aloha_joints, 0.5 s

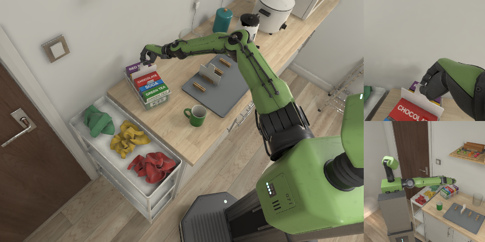R joints -39 87 61 1 139, 407 -745 199, 46 5 -88, 49 -85 21, 0, tips 17 44 121, 21 57 124, 4 55 122, -10 40 66. Torso joints 839. Base. Camera 444 92 1049, -17 -49 -85, -98 16 10
[-0.685, 1.513, 1.059, 0.017, 2.431, 0.00, 0.017, 0.044, 0.121, 0.021, 0.057, 0.124, 0.004, 0.055, 0.122, -0.010, 0.040, 0.066, 0.839, 0.000, 0.000, 0.000]

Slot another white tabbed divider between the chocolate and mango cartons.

[-0.683, 1.508, 1.060, 0.016, 2.428, 0.00, 0.018, 0.054, 0.117, 0.021, 0.050, 0.122, 0.004, 0.050, 0.119, -0.010, 0.040, 0.066, 0.807, 0.000, 0.000, 0.000]
